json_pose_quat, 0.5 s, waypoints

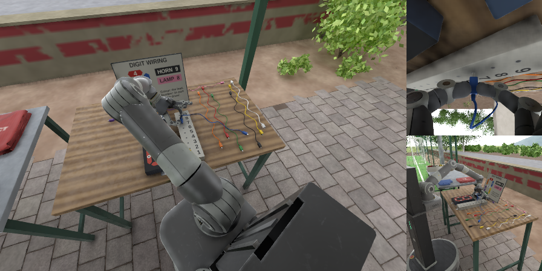R 564 -205 865, -58 -37 -73, 51 -86 3, 7, tips 0 -17 157, 30 126 155, 0 13 160, -30 127 155. Base. Head -41 53. Camera -3 109 1560, 46 -39 -80, -65 -76 0
{"arm": {"position": [0.564, -0.205, 0.865], "rotation": [0.110, 0.898, 0.238, -0.354], "gripper": 0.007, "thumb": [0.000, -0.017, 0.157], "index": [0.030, 0.126, 0.155], "middle": [0.000, 0.013, 0.160], "ring": [-0.030, 0.127, 0.155]}, "base": [0.000, 0.000, 0.000], "head": [-0.707, 0.923]}

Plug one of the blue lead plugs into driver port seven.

{"arm": {"position": [0.563, -0.206, 0.850], "rotation": [0.110, 0.898, 0.239, -0.353], "gripper": 0.000, "thumb": [0.000, 0.006, 0.142], "middle": [0.000, -0.023, 0.131], "ring": [-0.030, 0.128, 0.154]}}
